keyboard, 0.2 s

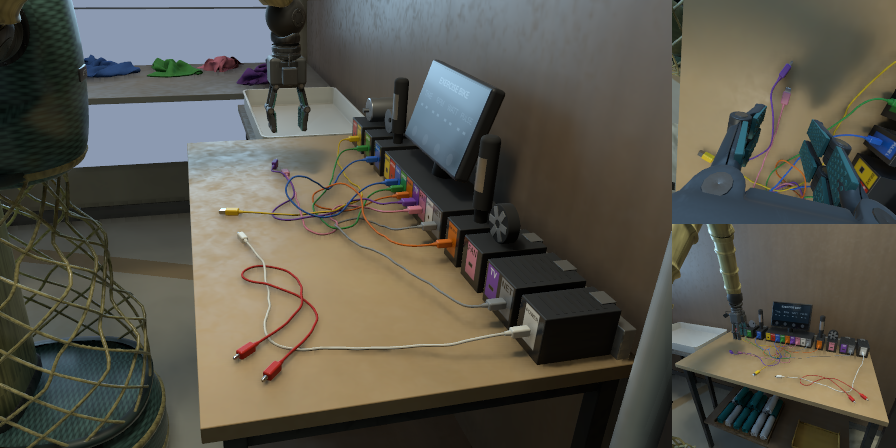R -103 386 1352, 0 100 -1, 97 0 24, 56. Base. Camera 523, 1 43 90, 100 -2 0

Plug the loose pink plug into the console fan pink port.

> a2 w5 q1
